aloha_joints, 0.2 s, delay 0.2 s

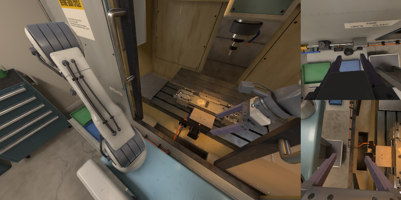R joints -8 -8 126 27 64 87, 533 -49 267, -3 41 -91, 100 -2 -4, 80. L joints 79 34 99 26 50 -95, 443 616 114, 33 -5 -94, 1 -100 6, 51. Torso joints 840. Camera 226 46 603, 56 40 -72, 57 -82 0
[1.383, 0.591, 1.721, 0.446, 0.871, -1.663, 0.64, -0.135, -0.147, 2.195, 0.479, 1.111, 1.515, 1.00, 0.840]

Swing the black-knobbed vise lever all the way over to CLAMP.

[1.384, 0.621, 1.681, 0.457, 0.879, -1.683, 0.64, -0.136, -0.147, 2.195, 0.478, 1.110, 1.516, 1.00, 0.840]
